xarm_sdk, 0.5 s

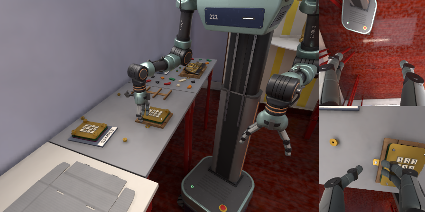R 382 -279 77, 1 0 -100, -87 -49 -1, 42, tips 0 -30 146, 12 29 147, -12 29 147. L 263 250 115, 0 0 -100, -21 98 0, 126, tips 0 75 145, 12 -74 147, -12 -74 147. Base. Camera 875 346 621, -60 -61 -53, -69 72 -6
right.set_servo_cartesian([381.7, -279.1, 77.1, -179.4, 0.0, -60.5])
right.set_gripper_position(284)
right.move_thumb(0.0, -30.2, 145.5)
right.move_index(11.5, 28.8, 146.9)
right.move_middle(-11.5, 29.2, 146.7)
left.set_servo_cartesian([262.6, 249.9, 115.3, 179.9, 0.0, -167.8])
left.set_gripper_position(850)
left.move_thumb(0.0, 75.1, 145.4)
left.move_index(11.5, -74.1, 146.5)
left.move_middle(-11.5, -74.1, 146.5)
base.move(0.0, 0.0, 0.0)

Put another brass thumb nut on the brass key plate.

right.set_servo_cartesian([439.9, -278.5, 75.8, -179.9, 0.1, -3.6])
right.set_gripper_position(303)
right.move_thumb(0.0, -31.7, 145.5)
right.move_index(11.5, 30.1, 146.8)
right.move_middle(-11.5, 30.9, 146.6)
left.set_servo_cartesian([263.0, 249.9, 115.1, 179.9, 0.0, -167.8])
base.move(0.1, 0.0, 0.0)
